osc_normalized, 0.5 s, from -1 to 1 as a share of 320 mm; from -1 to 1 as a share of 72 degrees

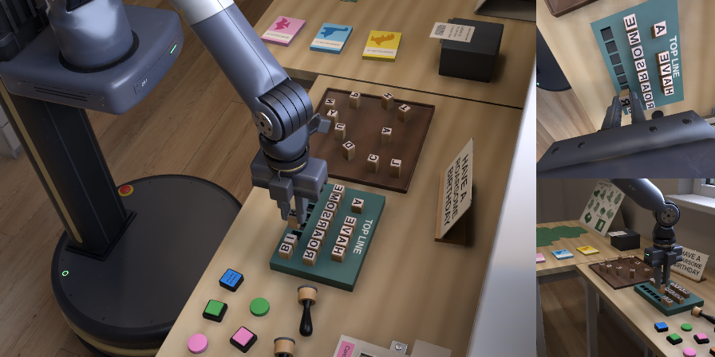R 560 -223 78, 0 0 -100, 100 -1 0, 17. Base. Camera 850 -839 869, -33 62 -72, 92 37 -10

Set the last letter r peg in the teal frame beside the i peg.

[-0.002, -0.003, -0.056, 0.000, 0.000, 0.000, 1.00, 0.000, 0.000, 0.000]
